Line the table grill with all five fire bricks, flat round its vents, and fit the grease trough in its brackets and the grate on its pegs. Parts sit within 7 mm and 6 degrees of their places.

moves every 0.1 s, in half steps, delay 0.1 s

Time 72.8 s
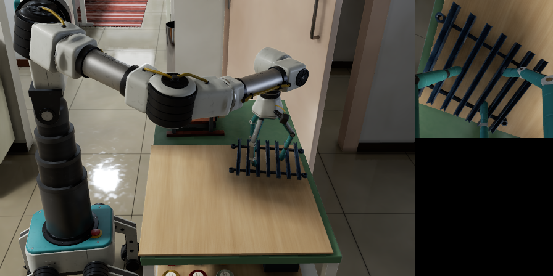C532 R543693540500600500400500505081t500448699i538523699m462523699e481615476

R413400617498420499500t500524498m514481497
R406424627498414499500
R402448629500412500500i487481497m513481497
R402472629499412502500
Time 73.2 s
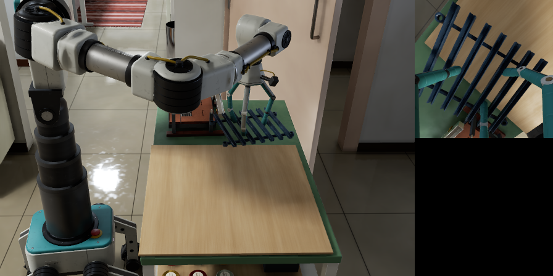C532 R529678559501600500408501460081t500447699i538522699m462522699e486610483

R402486629499410502500
R402494629499410502500
R403496630502410501500i488481496m512482496
R403496630502412501500
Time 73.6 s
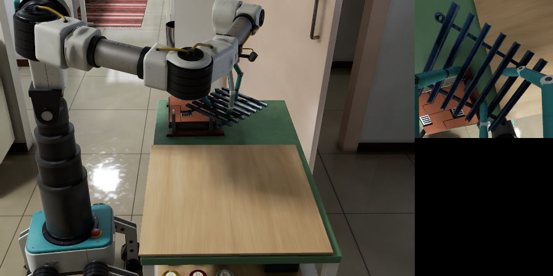C532 R513676581500600499441499419081t500447699i538522699m462521699e492610498

R404496628502414501500
R410502618500420500500
R422508602502430501500
R444514570503452500500
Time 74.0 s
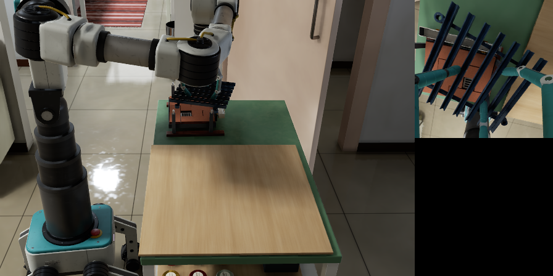C532 R497677602500600499488499401081t500446699i539521699m462521699e495611516

R466516542503470500500
R484512518
hold
hold
